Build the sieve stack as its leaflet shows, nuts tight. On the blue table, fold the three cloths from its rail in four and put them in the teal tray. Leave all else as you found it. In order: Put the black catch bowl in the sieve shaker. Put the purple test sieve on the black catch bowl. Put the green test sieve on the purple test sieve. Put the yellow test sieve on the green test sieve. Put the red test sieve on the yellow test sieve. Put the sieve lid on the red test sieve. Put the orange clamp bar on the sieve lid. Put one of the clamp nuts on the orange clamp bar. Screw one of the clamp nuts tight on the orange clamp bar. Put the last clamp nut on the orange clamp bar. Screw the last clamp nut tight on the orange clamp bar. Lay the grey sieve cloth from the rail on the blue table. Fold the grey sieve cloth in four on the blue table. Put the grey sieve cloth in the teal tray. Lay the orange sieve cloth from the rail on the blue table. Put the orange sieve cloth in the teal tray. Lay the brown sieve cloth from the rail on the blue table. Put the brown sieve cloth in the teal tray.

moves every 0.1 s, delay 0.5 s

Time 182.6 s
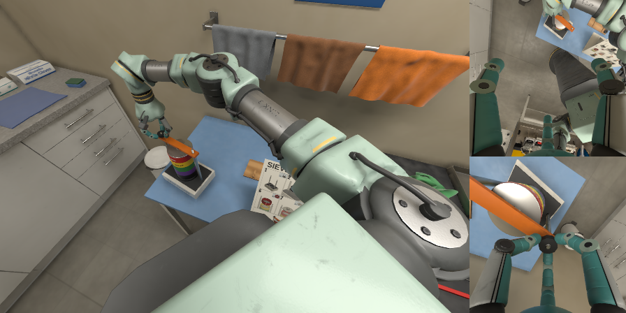C553 R431616368500600500409500541029t500478647i519511647m481512647e495548338 L426500317500600500585500553142t500582647i571459647m429459647e433479257 E468552

Rm499500500
hold
hold
hold
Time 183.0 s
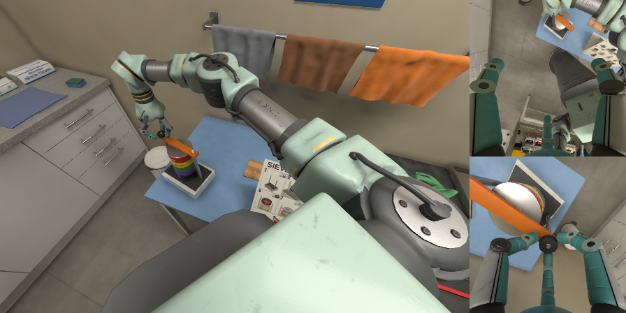C553 R431616368500600500409500541038t500473647i523514647m477514647e494548338 L426500317500600500585500553142t500582647i571459647m429459647e433479257 E468552

R501499498500493500500
R501499498500481500500
R501499498500469500500
R502499498500463500500
R502498498500462500500
R502498498500462500500
R502498498500462500500
R501499498500461500500
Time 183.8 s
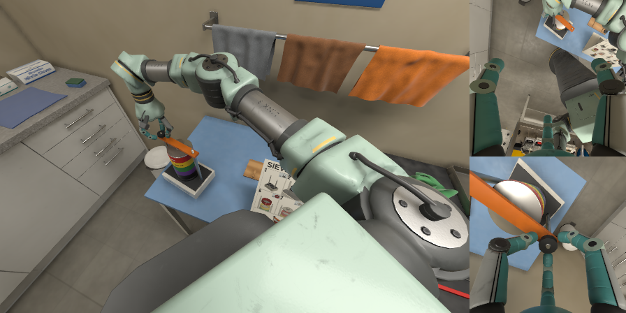C553 R430616368501600500404501529039t500473647i524514647m476514647e494548338 L426500317500600500585500553142t500582647i571459647m429459647e433479257 E468552

R501499498500461500500
R501499498500461500500
R502499498500461500500
R502499497500461500500
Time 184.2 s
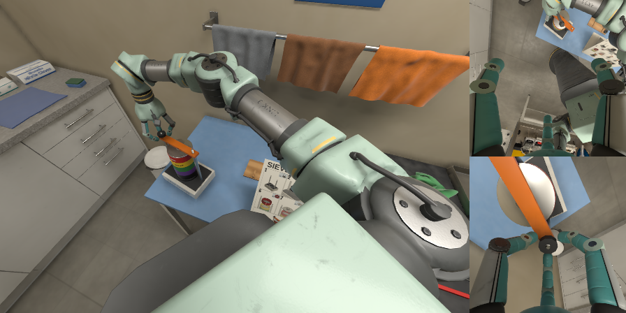C553 R430616368501600500401501484039t500473647i524514647m476514647e494548338 L426500317500600500585500553142t500582647i571459647m429459647e433479257 E468552

R502498498500462501500
R501498498500462501500
R501498499500462500500
R501499498500461500500
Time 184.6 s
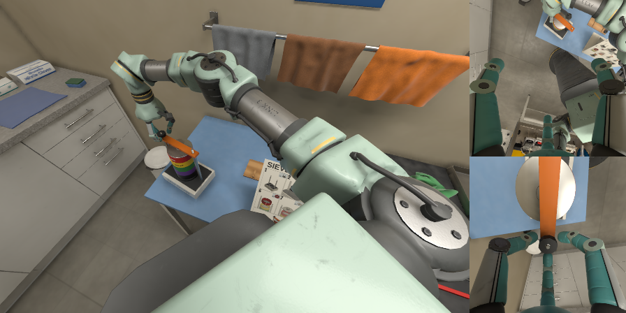C553 R430616368501600500419501441039t500473647i524514647m476514647e494547338 L426500317500600500585500553142t500582647i571459647m429459647e433479257 E468552

R502499498500461500500
R502499498500461500500
R502498498501462500500
R502498498501462500500
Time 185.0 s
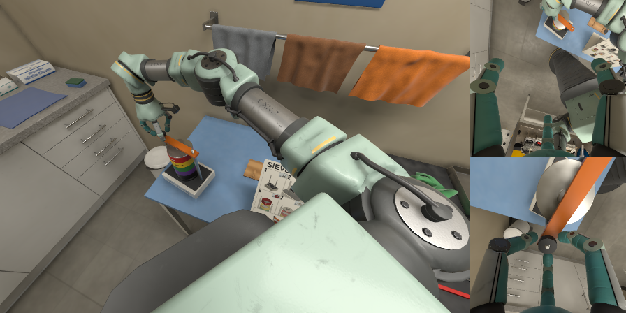C553 R430616368500600500454500411039t500473647i524514647m476514647e494547338 L426500317500600500585500553142t500582647i571459647m429459647e433479257 E468552

R501498498500462500500
R502499498500461500500
R501499498500461500500
R502499498500461500500
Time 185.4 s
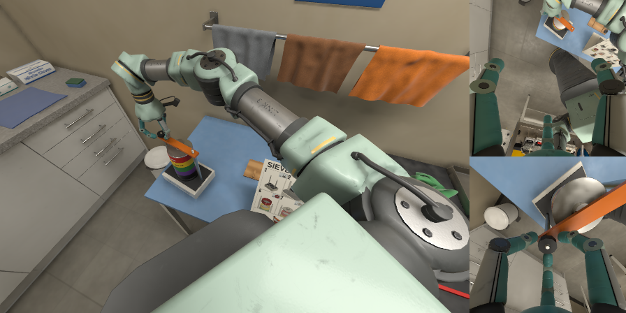C553 R430616368500600500499500400039t500473647i524514647m476514647e494546338 L426500317500600500585500553142t500582647i571459647m429459647e433479257 E468552

R502498498500462500500
R502498498500462500500
R501498498500462500500
R501499498500468500500
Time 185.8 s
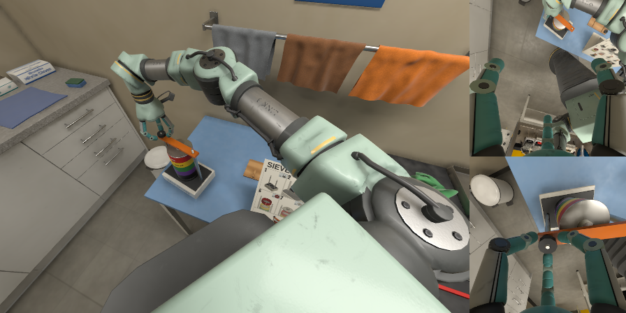C553 R430616368500600500544500410039t500473647i524514647m476514647e494546338 L426500317500600500585500553142t500582647i571459647m429459647e433479257 E468552

R501499498500480500500
hold
hold
hold
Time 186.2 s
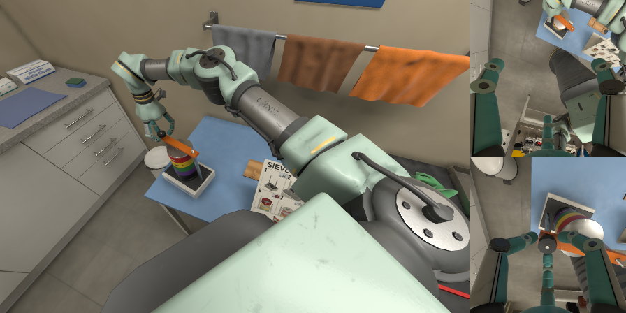C553 R430616368500600500579500439039t500473647i524514647m476514647e494546338 L426500317500600500585500553142t500582647i571459647m429459647e433479257 E468552

hold
hold
hold
Rt500505500i495497500m505497500
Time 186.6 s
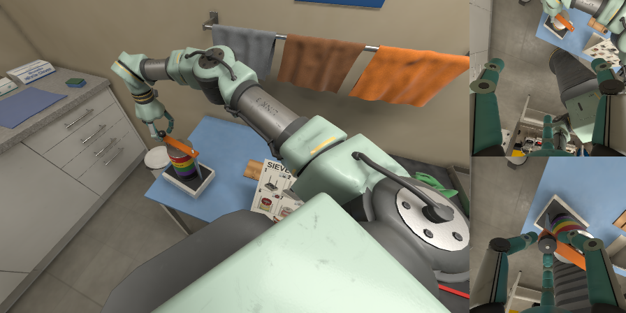C553 R430616368500600500591500459039t500473647i524514647m476514647e494546338 L426500317500600500585500553142t500582647i571459647m429459647e433479257 E468552

hold
Rt500505500i495497500m505497500
Rt500505500i495497500m505497500
Rt500501500i495497500m501499500
Rt500503498i496498498m504498498
Rt500506497i492496496m508495496
Rt500507497i492495495m509495496
hold
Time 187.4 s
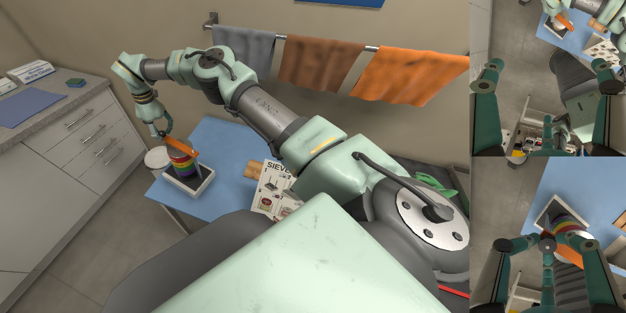C553 R430616368500600500591500459028t500478647i519511647m481511647e494546338 L426500317500600500585500553142t500582647i571459647m429459647e433479257 E468552

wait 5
R502498498500509501500
R502498498500525501500
R502498498500540500500
R502498499500548500500
R501498499500550500500
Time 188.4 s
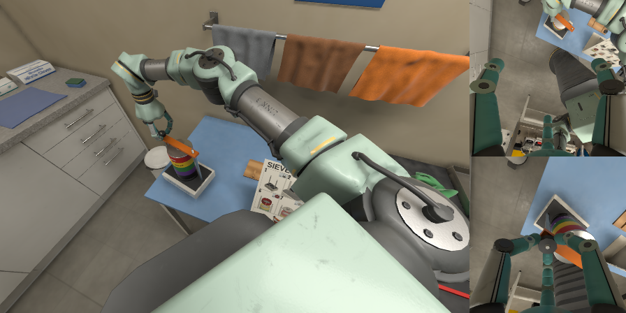C553 R430616368500600500591500459026t500478646i518510647m482510647e494546338 L426500317500600500585500553142t500582647i571459647m429459647e433479257 E468552

R502498499500550500500
R502498498500550500500
R502498498500550500500
R502498498500550500500
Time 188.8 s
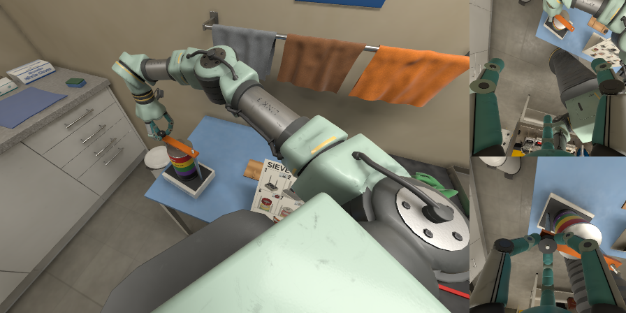C553 R430617368500600500569500428026t500478646i518510647m482511647e494546338 L426500317500600500585500553142t500582647i571459647m429459647e433479257 E468552

R502498499500550500500
R502498499500550499500i491496496m507494496
R502498499500550499500
R502498498500550500500
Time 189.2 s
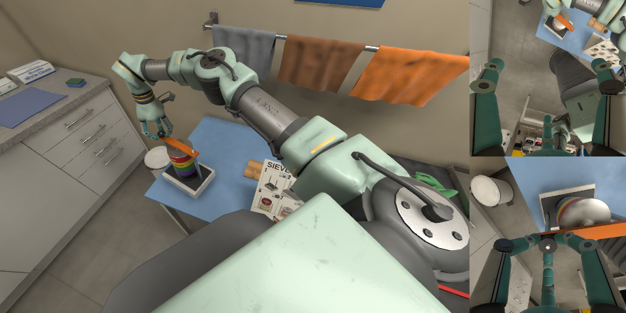C553 R430617368500600500517500401026t500479646i518510647m482511647e494546338 L426500317500600500585500553142t500582647i571459647m429459647e433479257 E468552

R501498498501549500500t500507497i489495495m509493495
R502498498501549500500t500508497i488494495m510492495
R502497498500550500500t500506498i491496496m507494497
R502497498500550500500
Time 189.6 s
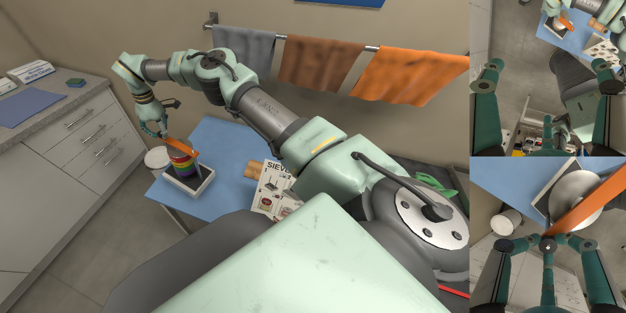C553 R430617368500600500458500409026t500479646i518510647m482511647e494547338 L426500317500600500585500553142t500582647i571459647m429459647e433479257 E468552

R502498498500550500500
R502498498500550500500
R502498498500550500500
R502498498500550500500
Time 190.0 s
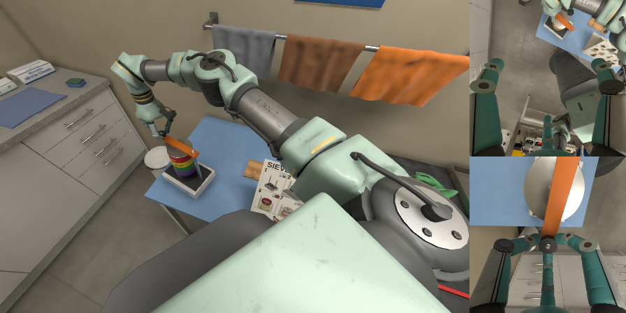C553 R430617368500600500415501448026t500479646i518510647m482511646e494547338 L426500317500600500585500553142t500582647i571459647m429459647e433479257 E468552

R502498498500541500500
R502497498500525500500
hold
hold
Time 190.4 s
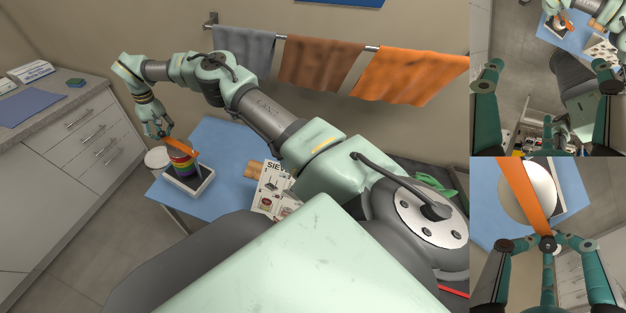C553 R430617368500600500400500506026t500479647i518511647m482510647e494548338 L426500317500600500585500553142t500582647i571459647m429459647e433479257 E468552

hold
R502498498t500505498i493497497m505496497
Rt500502499i498499499m502499499
Rt500499500i501500500m499500500
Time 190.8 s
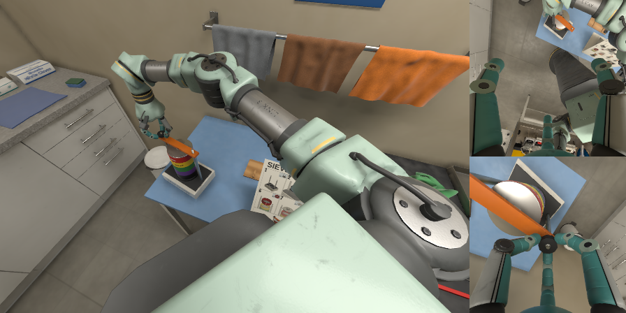C553 R430617368501600500409501541026t500479647i518511647m482510647e494548338 L426500317500600500585500553142t500582647i571459647m429459647e433479257 E468552

Rt500498500i502501500m498501500
Rt500497500i503502500m497502500
Rt500496500i503502500m496502500
Rt500496500i503502500m496502500
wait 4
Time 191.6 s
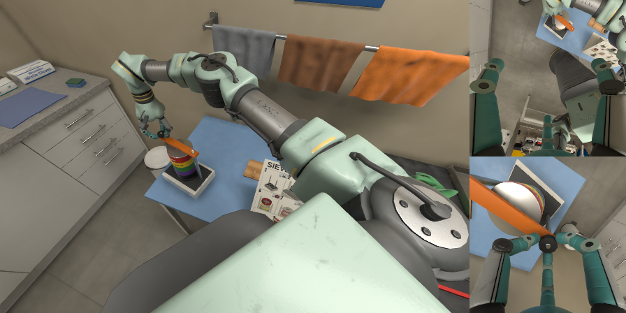C553 R430616368501600500409501541032t500476647i521512647m479512647e494548338 L426500317500600500585500553142t500582647i571459647m429459647e433479257 E468552

hold
R502499498500493500500
R502499498500481500500
R501499498500469500500
R501498497500463500500
R501498497500462500500
R502498498500462500500
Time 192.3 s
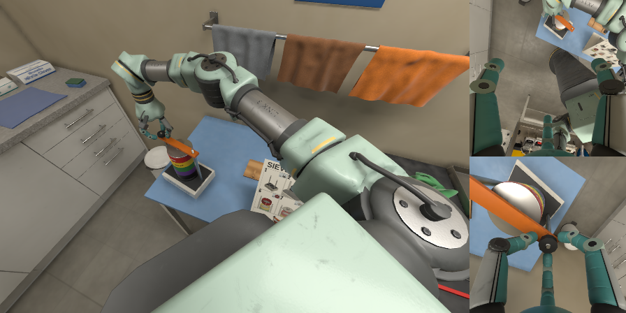C553 R430616368501600499409501541039t500472647i524514647m476513647e494548338 L426500317500600500585500553142t500582647i571459647m429459647e433479257 E468552

R502499498500462500500
R502499498500461500500
R501499498500461500500
R501499498500461500500
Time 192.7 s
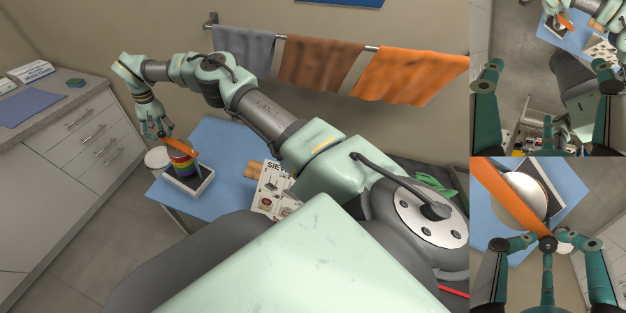C553 R430616368501600499400501507039t500472647i524514647m476513647e494548338 L426500317500600500585500553142t500582647i571459647m429459647e433479257 E468552

R501499498500461500500
R502498498500462500500
R502498497500462500500
R502498497500462501500
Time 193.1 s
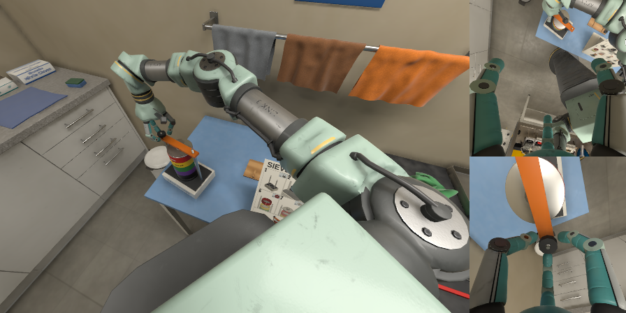C553 R430616368501600500408501462039t500472647i524514647m476513647e494547337 L426500317500600500585500553142t500582647i571459647m429459647e433479257 E468552

R502499498500461501500
R502499499500461500500
R502499499501461500500
R501498498501462500500
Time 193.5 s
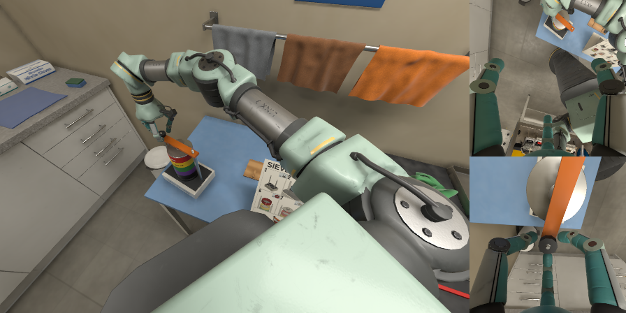C553 R430617368501600500435501424039t500472647i524514647m476513647e493547337 L426500317500600500585500553142t500582647i571459647m429459647e433479257 E468552

R501498498500462500500
R501498498500462500500
R502499498500461500500
R502498498500461500500
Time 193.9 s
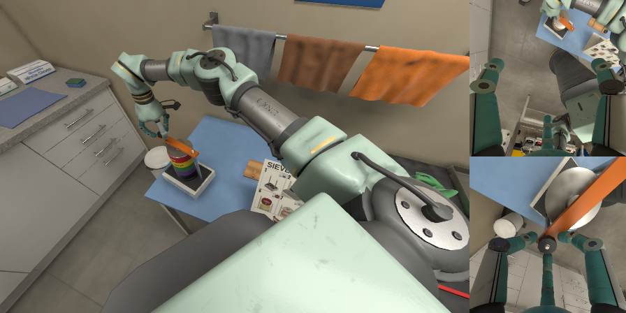C553 R430617368501600500476500403039t500472647i524514647m476513647e494546338 L426500317500600500585500553142t500582647i571459647m429459647e433479257 E468552

R502498498500461500500
R501498498500461500500
R501499498500461500500
R501499498500462500500
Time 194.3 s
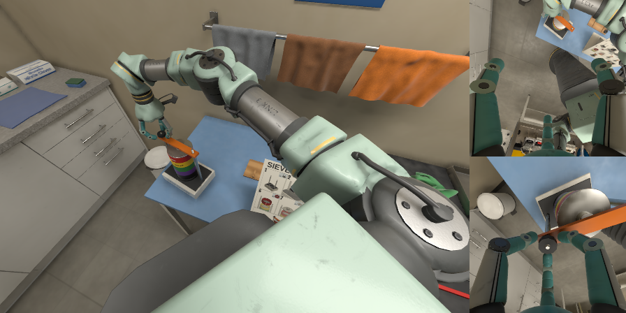C553 R430617368500600501521501402039t500472647i524514647m476513647e494546338 L426500317500600500585500553142t500582647i571459647m429459647e433479257 E468552

R501499498500462500500
R502499498500469500500
R502499499500481500500
hold
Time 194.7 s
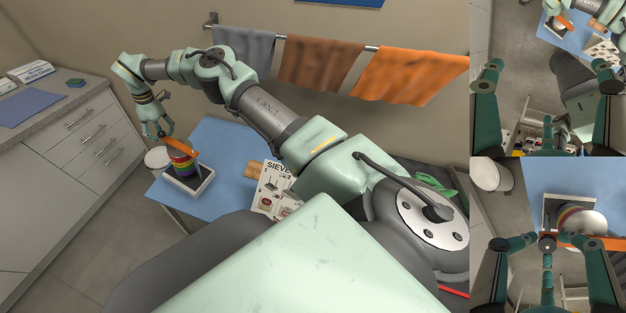C553 R430616368500600501564500423039t500472647i524514647m476513647e494545338 L426500317500600500585500553142t500582647i571459647m429459647e433479257 E468552

R502498498500498501500
hold
hold
hold
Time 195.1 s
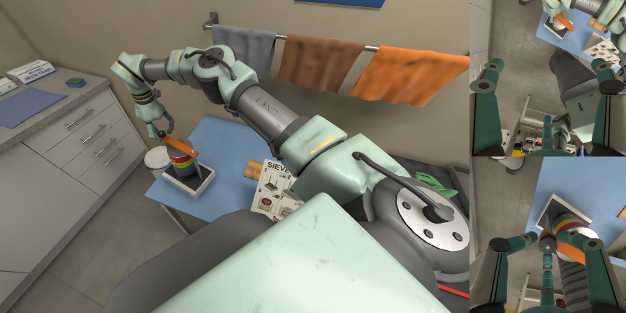C553 R430617368500600501590500455039t500472647i524514647m476513647e494545338 L426500317500600500585500553142t500582647i571459647m429459647e433479257 E468552

hold
Rt500505500i495497500m505498500
hold
Rt500505500i495497500m505498500
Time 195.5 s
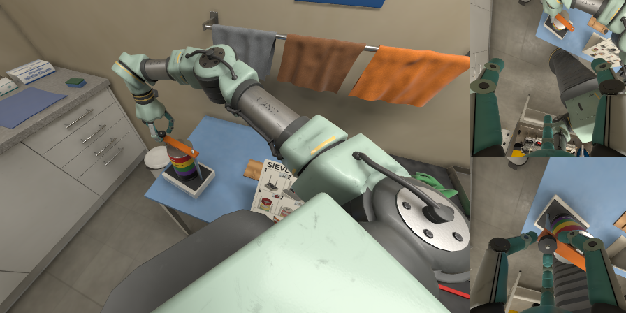C553 R430616368499600500591501459039t500472647i524514647m476513647e495545338 L426500317500600500585500553142t500582647i571459647m429459647e433479257 E468552

Rt500505500i495497500m505497500
Rt500501500i495497500m505497500
Rt500503499i496498499m503498499
Rt500506497i493496496m507496496
Rt500510496i488494493m511494494
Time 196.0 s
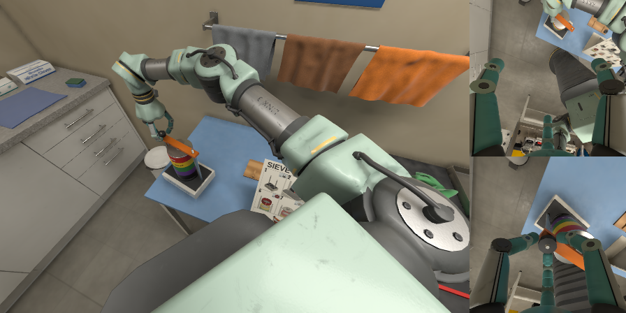C553 R430616368499600500591501459030t500477647i520511647m480512647e495545338 L426500317500600500585500553142t500582647i571459647m429459647e433479257 E468552

Rt500510496m511494494
Ri488494494
hold
hold
hold
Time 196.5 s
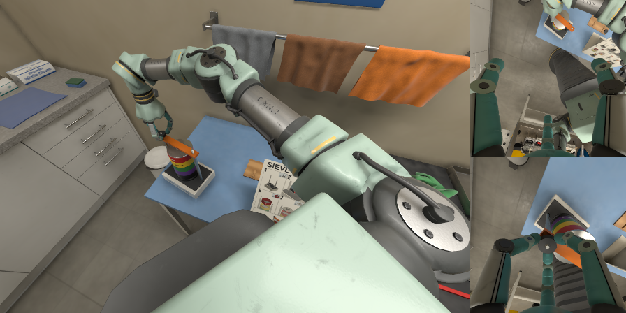C553 R430616368499600500591501459026t500478647i518510647m482510647e495545338 L426500317500600500585500553142t500582647i571459647m429459647e433479257 E468552

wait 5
R502498498500509500500
R502498498500525500500
R502499498500540500500
R502499498500548500500
R502498498500550500500
R502498498500550499500
R501498499500550499500
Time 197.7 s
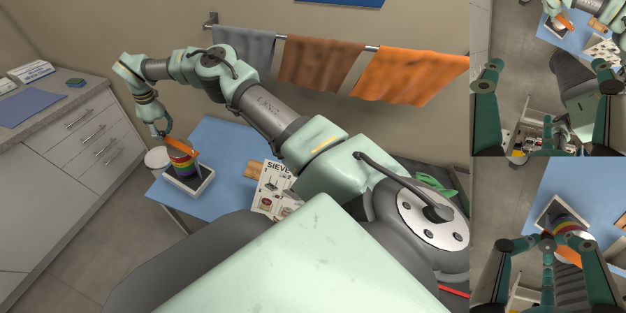C553 R430616368499600500589501454026t500479647i518510647m482511646e495545338 L426500317500600500585500553142t500582647i571459647m429459647e433479257 E468552

R501498499500550500500
R502498498500550500500
R502498498500549500500
R502498498500550500500
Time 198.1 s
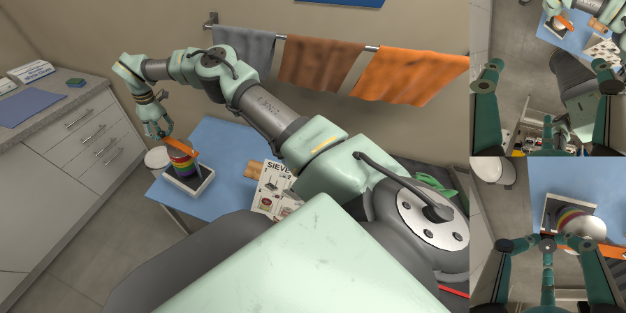C553 R430617368499600501552501414026t500479647i518510647m482511646e495545338 L426500317500600500585500553142t500582647i571459647m429459647e433479257 E468552

R502498498500550500500
R502498498501550500500
R502498498500550500500
R502498498500550500500
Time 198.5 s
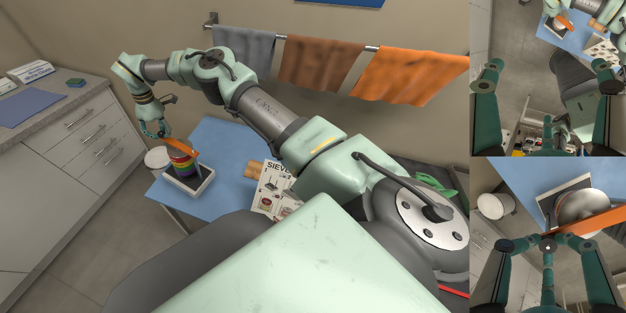C553 R430617368500600500494501400026t500479646i518510647m482511646e494546338 L426500317500600500585500553142t500582647i571459647m429459647e433479257 E468552

R502498498500550500500
R502498498500550500500
R502498498500550500500t500507497i490494495m509493496
R502498498500550500500t500505498i492495496m507494497
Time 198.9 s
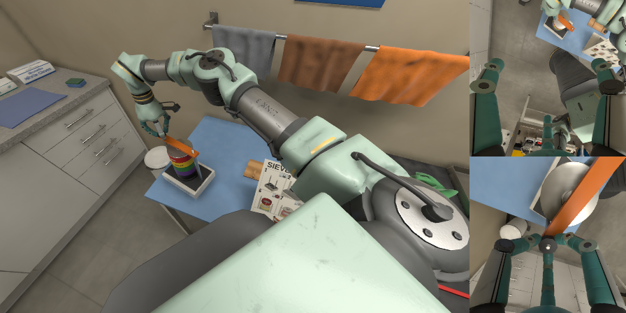C553 R430617368501600500439501421026t500479646i518511647m482511646e494546337 L426500317500600500585500553142t500582647i571459647m429459647e433479257 E468552

R502498498500550500500i491495496
R502498498501550500500
R502498498501541500500
R502498498500525500500
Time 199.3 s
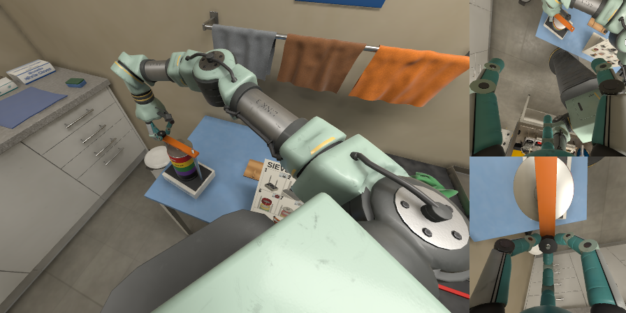C553 R430617368501600500405501469026t500479646i518510647m482511646e494547337 L426500317500600500585500553142t500582647i571459647m429459647e433479257 E468552

hold
hold
hold
Rt500504498i493497497m505496497
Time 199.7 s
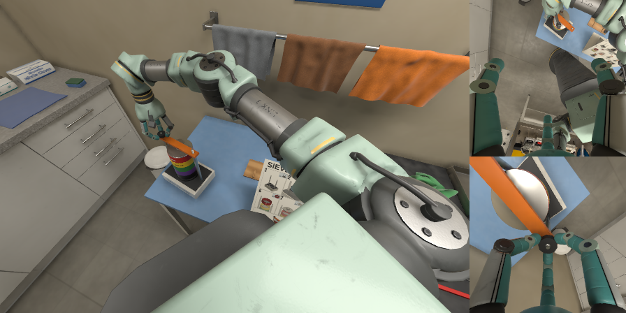C553 R430617368501600500404501528026t500479647i518510647m482511647e494548338 L426500317500600500585500553142t500582647i571459647m429459647e433479257 E468552

Rt500501499i498499499m502499499
Rt500499500i501500500m499500500
Rt500498500i502501500m498501500
Rt500497500i503502500m497502500
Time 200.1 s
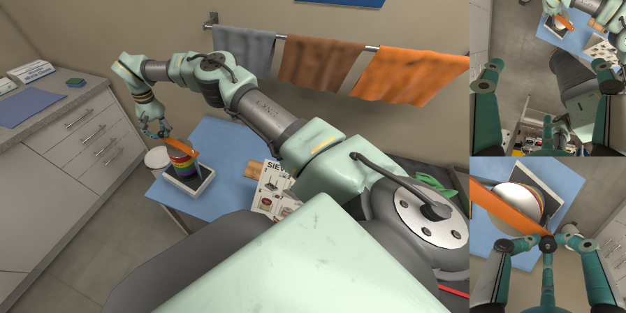C553 R430617368501600499409501541028t500478647i519511647m481511647e494548338 L426500317500600500585500553142t500582647i571459647m429459647e433479257 E468552

Rt500496500i503502500m496502500
Ri504502500
Rt500498500
Ri501501500
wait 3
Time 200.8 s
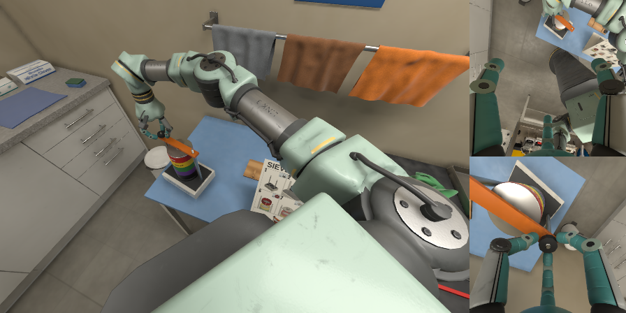C553 R430616368501600499409501541036t500473647i523513647m478513647e494548338 L426500317500600500585500553142t500582647i571459647m429459647e433479257 E468552

R502499498500493500500
R502499498500481500500
R501499498500469500500
R501498497500463500500
R501498497500462500500
R502499497500462500500
R502499498500462500500
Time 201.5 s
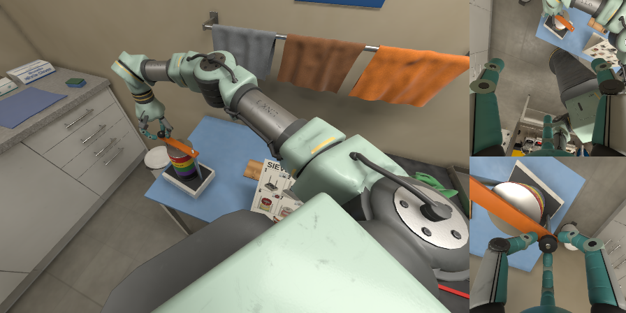C553 R430617368501600499407501538038t500473647i524514647m477513647e494548338 L426500317500600500585500553142t500582647i571459647m429459647e433479257 E468552

R502499498500461500500
R502498498500461500500
R502498498500461500500
R501498498500462500500
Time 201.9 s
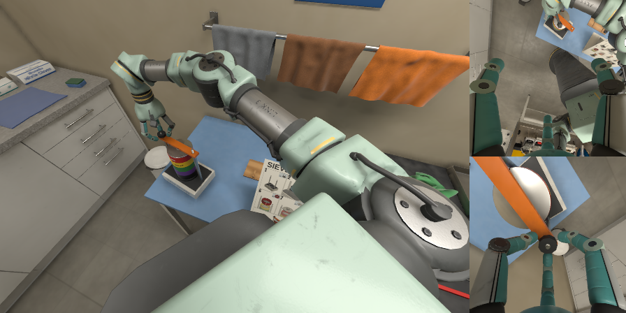C553 R430616368501600499400501496038t500473647i524514647m477513647e493547337 L426500317500600500585500553142t500582647i571459647m429459647e433479257 E468552

R501499498500462500500
R501499498500461500500
R502499498500461500500
R502498498500461501500
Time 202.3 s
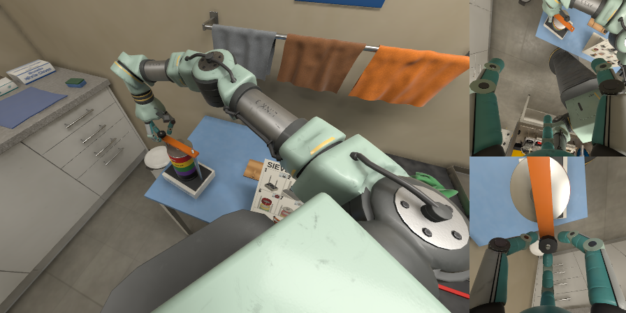C553 R430617368501600500413501451038t500473647i524514647m477513647e493547337 L426500317500600500585500553142t500582647i571459647m429459647e433479257 E468552

R502498498500462501500
R502498499500462501500
R502499499500462500500
R502499499501461500500
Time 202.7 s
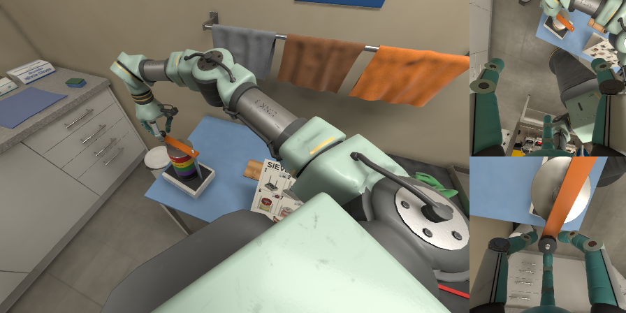C553 R430617368501600500444501417038t500473647i524514647m477513647e493546337 L426500317500600500585500553142t500582647i571459647m429459647e433479257 E468552

R501499498501461500500
R501498497500461500500
R501498498500462500500
R502498498500462500500
